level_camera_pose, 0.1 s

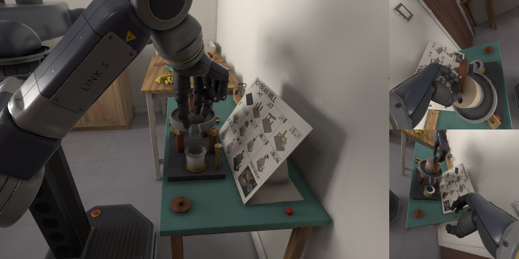R -1 201 394, 0 100 0, 49 0 87, 38, tips 15 20 125, 24 73 126, 6 73 125, -10 40 66, -21 39 59. L -9 303 798, 0 100 0, -60 0 80, 23, tips 16 -28 124, 24 -66 125, 7 -66 125, -10 -43 56, -22 -42 51. Base. Camera 1301, 0 51 86, 100 1 0
R500550349500600500549500587038t500500500i500500500m500500500r500500500l500500500 L498576450500600500440500580023t500500500i500500500m500500500r500500500l500500500 B500500500

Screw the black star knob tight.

Rt500499500l499500499 L498576450500600500458500591008t504463483i497519493m499519491
